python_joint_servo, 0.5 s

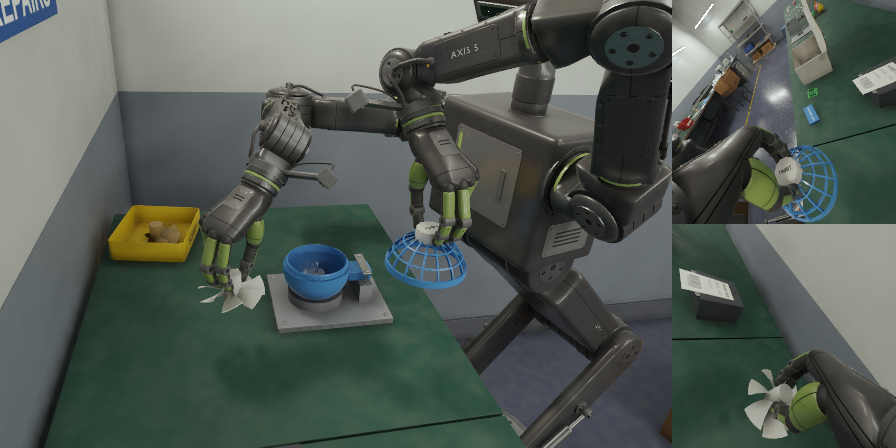R joints 92 23 -84 93 60 -68 49, 562 8 937, 10 2 -100, 89 44 9, 19, tips 15 30 124, 24 63 125, 7 65 125, -10 43 56, -22 42 51. L joints 150 16 -121 115 135 -102 167, 312 139 1039, 0 0 -100, 11 -99 0, 33, tips 15 -23 125, 24 -71 125, 7 -71 125, -10 -43 56, -22 -42 51. Torso joints 318. Camera 755 671 1381, -43 -78 -45, -89 45 6
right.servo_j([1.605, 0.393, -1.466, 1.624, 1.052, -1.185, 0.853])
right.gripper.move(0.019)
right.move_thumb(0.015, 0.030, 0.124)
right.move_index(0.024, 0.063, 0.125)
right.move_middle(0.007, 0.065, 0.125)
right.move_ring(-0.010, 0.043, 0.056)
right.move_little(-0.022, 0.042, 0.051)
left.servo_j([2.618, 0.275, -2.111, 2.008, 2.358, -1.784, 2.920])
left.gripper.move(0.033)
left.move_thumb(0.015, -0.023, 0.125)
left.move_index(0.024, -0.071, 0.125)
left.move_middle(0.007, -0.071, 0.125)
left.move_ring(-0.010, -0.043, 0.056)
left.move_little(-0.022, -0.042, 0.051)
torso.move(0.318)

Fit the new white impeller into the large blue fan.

right.servo_j([1.668, 0.578, -1.456, 2.127, 1.037, -1.456, 1.247])
right.gripper.move(0.004)
right.move_thumb(0.017, 0.051, 0.116)
right.move_index(0.022, 0.053, 0.122)
right.move_middle(0.006, 0.054, 0.121)
right.move_ring(-0.011, 0.043, 0.056)
right.move_little(-0.021, 0.041, 0.051)
left.servo_j([2.618, 0.274, -2.111, 2.006, 2.357, -1.785, 2.919])
left.gripper.move(0.019)
left.move_thumb(0.018, -0.048, 0.118)
left.move_index(0.022, -0.058, 0.122)
left.move_middle(0.006, -0.059, 0.121)
left.move_ring(-0.010, -0.042, 0.056)
